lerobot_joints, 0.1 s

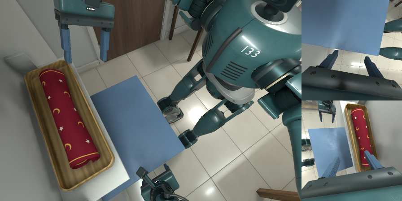R joints 105 38 -67 92 -84 89 -38, 520 -114 1196, 39 38 -84, 90 2 43, 75. L joints 94 47 -112 86 -61 67 -59, 478 206 862, -16 -37 -92, -99 0 17, 80. Torso joints 366. Base. Camera 528 186 1503, -26 -35 -90, -87 49 5
{"right_j1.pos": 104.6, "right_j2.pos": 38.0, "right_j3.pos": -67.3, "right_j4.pos": 91.7, "right_j5.pos": -84.0, "right_j6.pos": 88.7, "right_j7.pos": -38.4, "right_grip.pos": 69, "left_j1.pos": 93.8, "left_j2.pos": 47.0, "left_j3.pos": -111.9, "left_j4.pos": 86.3, "left_j5.pos": -61.1, "left_j6.pos": 66.6, "left_j7.pos": -59.1, "left_grip.pos": 73, "t1.pos": 365.8, "forward.pos": 0.0, "left.pos": 0.0, "turn_left.pos": 0.0}

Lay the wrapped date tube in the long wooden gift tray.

{"done": true}
